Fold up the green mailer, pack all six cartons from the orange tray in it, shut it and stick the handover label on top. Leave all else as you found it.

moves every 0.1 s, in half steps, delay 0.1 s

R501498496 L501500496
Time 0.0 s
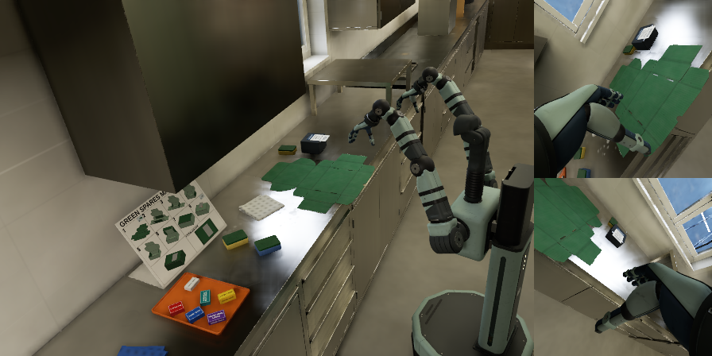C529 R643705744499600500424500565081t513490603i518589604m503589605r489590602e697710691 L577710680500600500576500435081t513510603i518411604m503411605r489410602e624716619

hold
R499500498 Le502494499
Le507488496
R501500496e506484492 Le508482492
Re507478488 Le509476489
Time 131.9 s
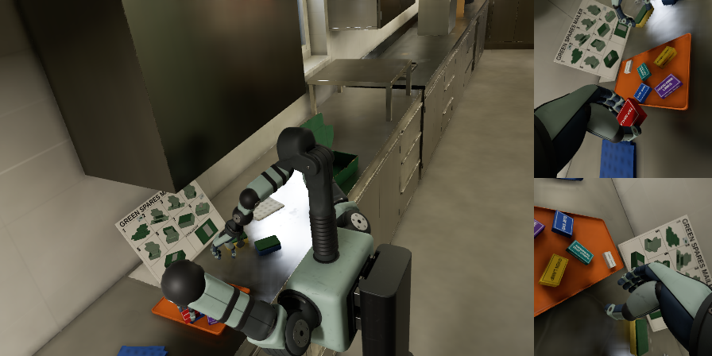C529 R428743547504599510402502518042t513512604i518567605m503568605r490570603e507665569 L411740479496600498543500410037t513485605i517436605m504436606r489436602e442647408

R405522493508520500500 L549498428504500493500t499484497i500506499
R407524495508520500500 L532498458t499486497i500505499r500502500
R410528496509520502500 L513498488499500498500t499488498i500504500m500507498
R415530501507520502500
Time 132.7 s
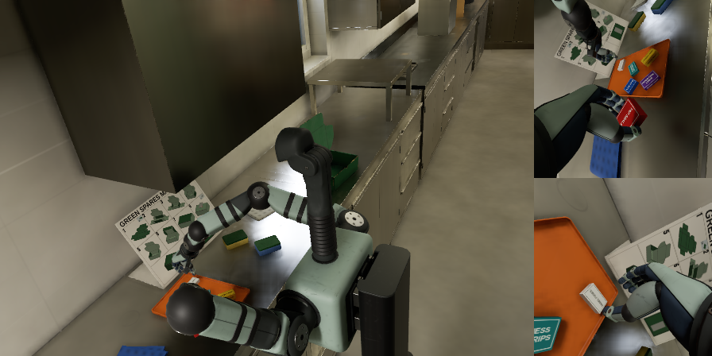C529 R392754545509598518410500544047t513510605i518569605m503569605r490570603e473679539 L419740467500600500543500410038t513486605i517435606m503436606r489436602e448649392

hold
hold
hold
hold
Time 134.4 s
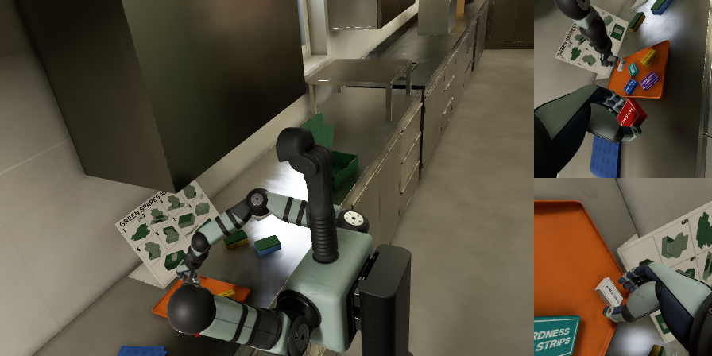C529 R394766545510598519411500546047t513510605i518569605m503569605r490570603e470686538 L420740468500600500543500410038t513486605i517435606m503436606r489436602e448648392

R504510499
hold
hold
Rt500502500i500498500m500498500r500498500
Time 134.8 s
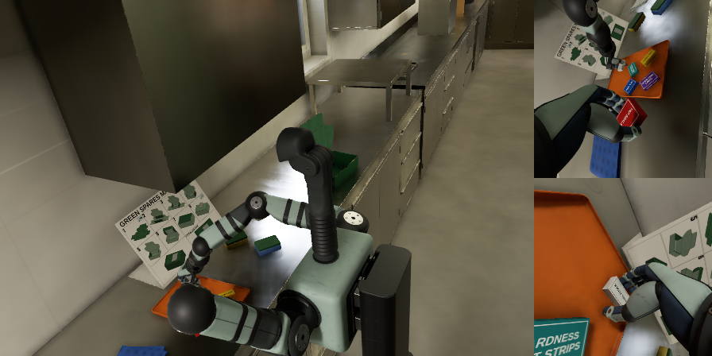C529 R394769544509598519411499546047t513510605i517569605m503569605r490570603e470688538 L420740467500600500543500410038t513486605i517435606m503436606r489436602e448648392

Rt500506500i500495500m500495500r500495500
R502500501t500509500i500491500m500492500r500492500
Rt500511500i501488500m500489500r500490500
Rt500511500i501488500m500489500r500489500
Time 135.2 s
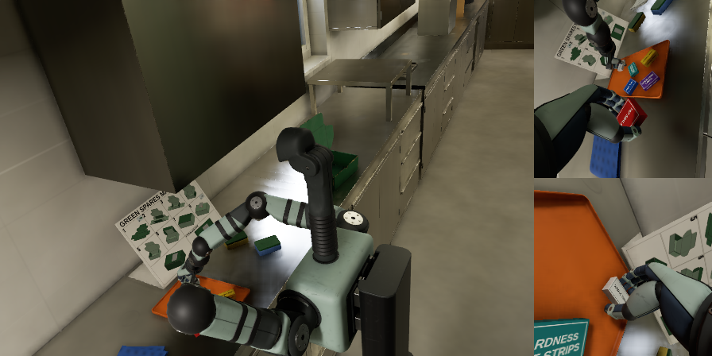C529 R394769545509598519411499546036t513516605i517565605m503563605r490564603e470688538 L420740468500600500543500410038t513486605i517435606m503436606r489436602e448648392

Rt500505500i500493500m500495500r500494500
Rt500504498i500498499m500500499r500496500
Rt501512496i500496498m500499498r500497499
Rt501517495i500493498m500497498
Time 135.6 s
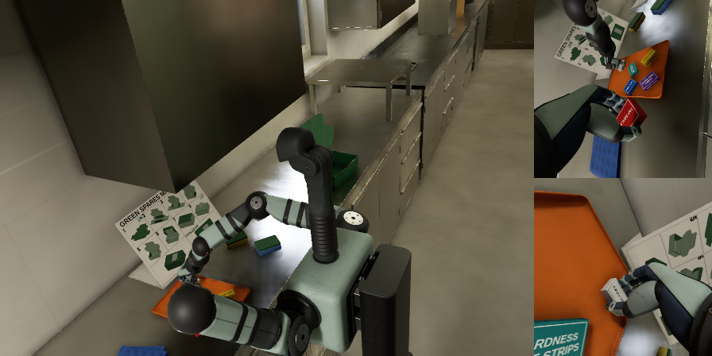C529 R394769544509598519411499546027t513519605i518559605m503559605r490557603e470688538 L420740468500600500543500410038t513486605i517435606m503436606r489436602e448648392

Rr500497499
Ri500491498m500495499
hold
hold
R504482501e501498502
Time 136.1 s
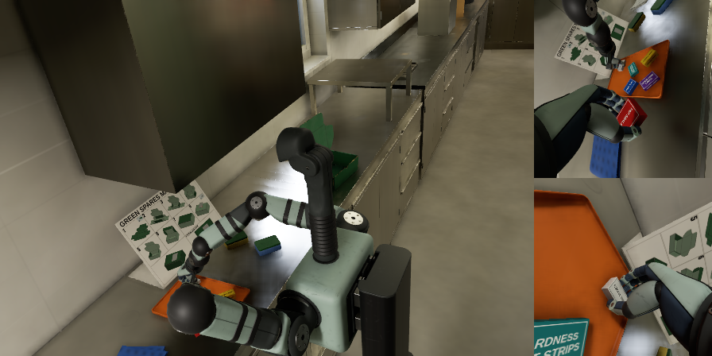C529 R394769545509598519411500546025t514521604i518559605m503559605r489557602e470688538 L420740468500600500543500410038t513486605i517435606m503436606r489436602e448648392

R504458501e505484503
R502426501t499510498i500494499m501497499r500498499e510464499
R511412501
R543428505498492501500
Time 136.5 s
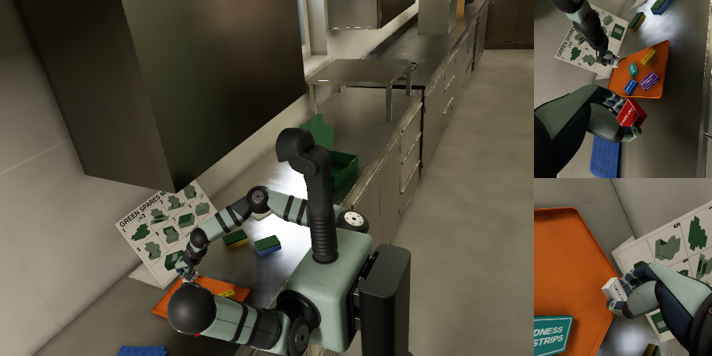C529 R394758544509598519411500545026t514521604i518559605m503558605r489557602e471683539 L420740468500600500543500410038t513486605i517435606m503436606r489436602e449649392

R579452507494484500500
R595466507492480500500t499512497
R598470508490478503500t499514497i499493499m500496499
R597472506490478503500t499515496i499492498
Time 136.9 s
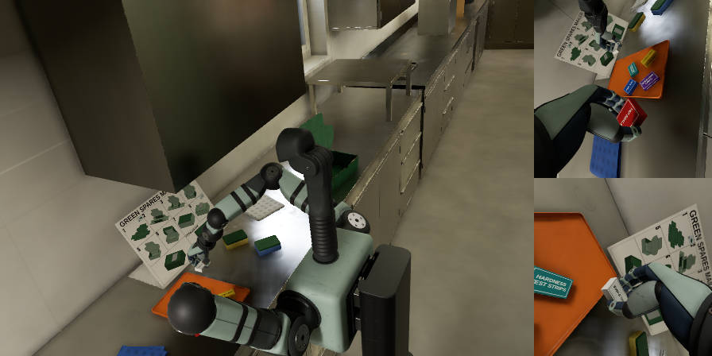C529 R410747545507599516406501534026t513520604i518559605m504558605r489557602e484670551 L420740468500600500543500410038t513486605i517435606m503436606r489436602e449649392

R597476504492478500500t500516496e586484572
R595480505492480500500e587496567
R593482507492480500500e592502562
R593486507492478500500
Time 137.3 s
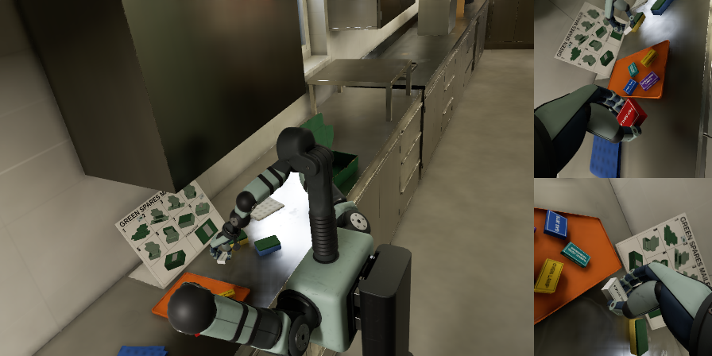C529 R431742546503599510402501519025t513521604i517559605m503559605r489557602e504665568 L420740468500600500543500410038t513486605i517435606m503436606r489436602e448648392

R595488505492478500500
R593490505492480500500
R595492507492480500500
R595496505492478500500
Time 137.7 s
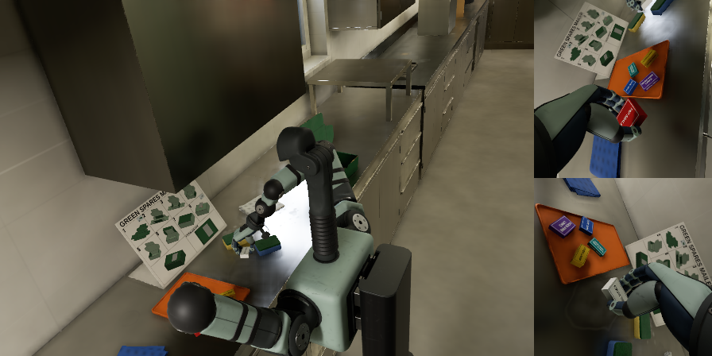C529 R451740548501600505400500502025t513521604i517559605m503559605r489557602e527669579 L420740468500600500543500410038t513486605i517435606m503436606r489436602e448648392

R587498505494480500500
R553500504496488499500
hold
Rt499513497i500493499r501498500
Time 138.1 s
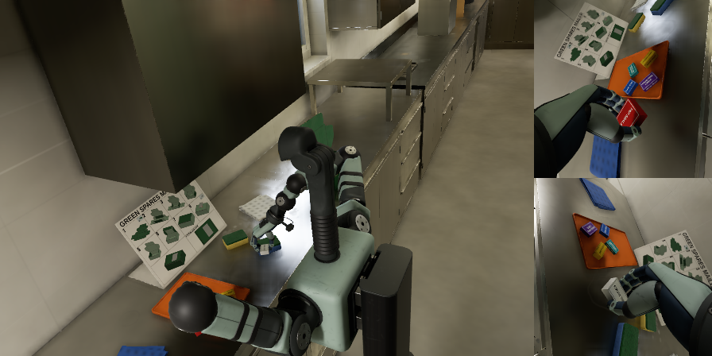C529 R466740549499600500400499490025t513521604i517559605m503559605r489557602e548679584 L420740468500600500543500410038t513486605i517435606m503436606r489436602e448648392

Rt499510497i500494499m500497499
hold
hold
hold
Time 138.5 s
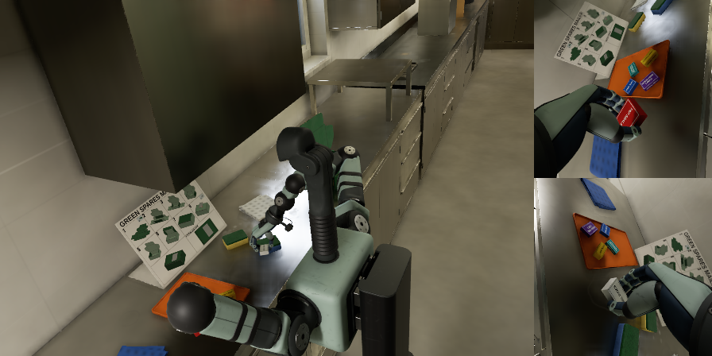C529 R465740548500600500400500490026t512520604i517559605m503559605r490558602e548679584 L420740468500600500543500410038t513486605i517435606m503436606r489436602e448648392

B500496499
B500491499
B500486499
B500481498
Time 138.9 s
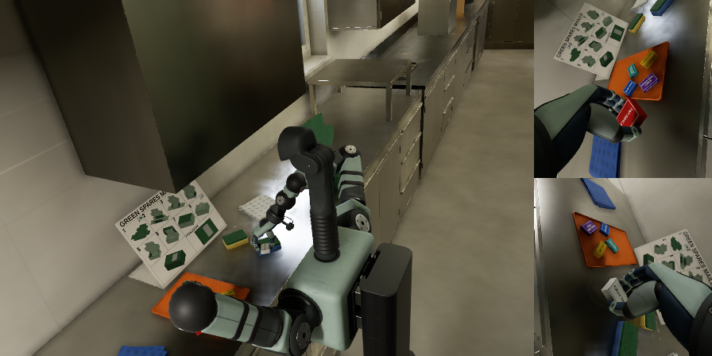C529 R467740550500600500400500491026t512520604i517559605m503559605r490558602e549679585 L421740470500600500543500410038t513486605i517435606m503436606r489436602e449648394

B499476497
B499472496
B500467496
B500463495
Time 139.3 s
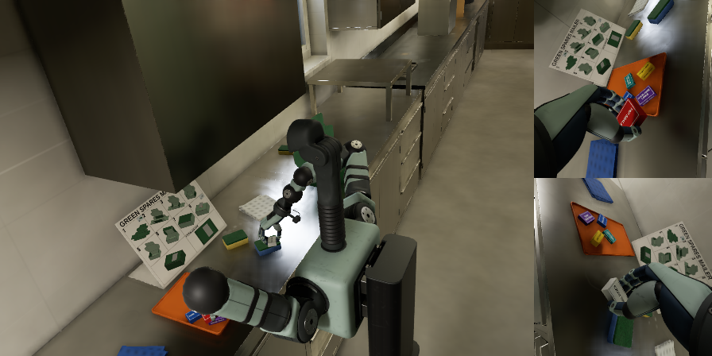C529 R474740561500600500400500492026t512520604i517559605m503559605r490558602e555679594 L427740481500600500542500409038t513486605i517435606m503436606r489436602e453648403

Lt500487498i500504499 B499460495
B499456494
L504498501 B499452494
B499448493
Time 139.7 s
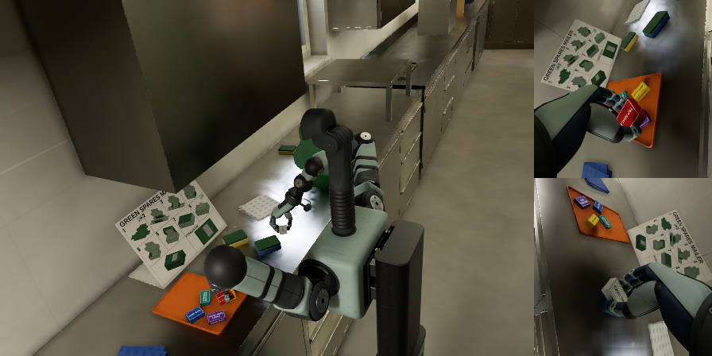C529 R484740577500600500400500493026t512520604i517559605m503559605r490558602e566679609 L436740498500600500541500409038t513486605i517435605m503436606r489436602e461648420

Rt501511498 B499445493
B499444493
B499440492
B499438492
